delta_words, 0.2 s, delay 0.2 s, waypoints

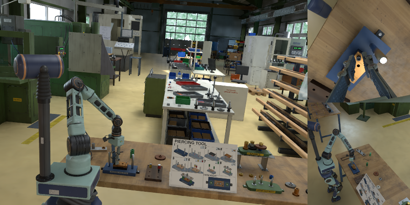R -195 826 1698, 1 100 0, -76 1 65, 21. Base. Camera 906, 2 23 97, 100 -8 0

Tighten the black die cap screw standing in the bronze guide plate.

R right 1 up 1 ccw 5 close 2 B500501500
